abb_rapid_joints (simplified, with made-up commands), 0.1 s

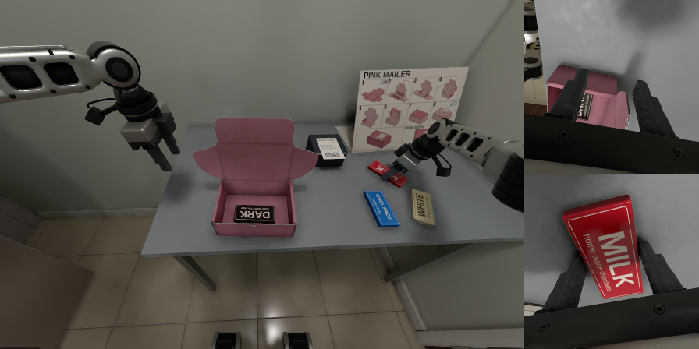R joints 71 39 -96 24 113 -62 -60, 568 -465 15, 18 14 -97, -62 78 0, 60. L joints 104 51 -107 101 101 -80 -44, 451 228 199, -1 -7 -100, 100 -2 0, 50. Torso joints 465. Base. Head 0 49. Camera 118 0 515, 66 0 -75, 0 -100 0
T_ROB_R: MoveAbsJ [70.8,39.5,-96.1,23.9,112.9,-62.1,-60.1], v10, fine, tool0;
T_ROB_R: g_MoveTo 59.7;
T_ROB_L: MoveAbsJ [104.1,51.2,-107.1,101.1,100.5,-79.7,-43.6], v10, fine, tool0;
T_ROB_L: g_MoveTo 50.5;
Set_torso [465.0];
Set_base [0.0,0.0,0.0];
Set_head [0.1,48.6];

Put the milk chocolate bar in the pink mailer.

T_ROB_R: g_MoveTo 56.7;
Set_base [0.1,0.0,0.0];
